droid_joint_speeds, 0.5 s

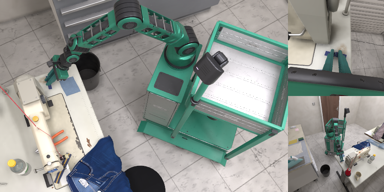R joints -39 38 -10 106 -12 -1 -6, 867 367 778, 44 41 -80, 67 -74 0, 16. Camera 241 839 2373, 7 -35 -93, -93 -37 7

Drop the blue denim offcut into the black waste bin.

[0.03, -0.22, -0.02, 0.08, -0.03, 0.15, -0.04, 0.99]
